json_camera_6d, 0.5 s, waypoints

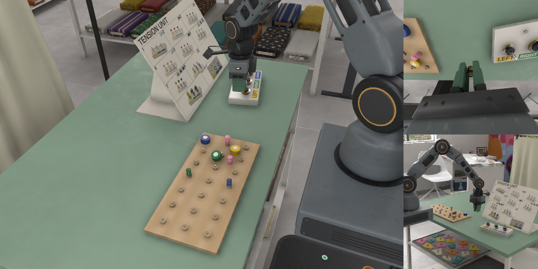R 116 -150 1101, 4 78 62, 19 -62 76, 12. Base. Camera 701, -4 -77 -63
{"arm": {"position": [0.116, -0.150, 1.101], "rotation": [-0.980, -0.092, 0.175, 0.193, -0.619, 0.761], "gripper": 0.012}, "base": [0.000, 0.000, 0.000]}

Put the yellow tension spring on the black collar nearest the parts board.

{"arm": {"position": [0.146, -0.196, 1.181], "rotation": [-0.980, -0.091, 0.175, 0.193, -0.624, 0.758], "gripper": 0.009}, "base": [0.000, 0.000, 0.000]}
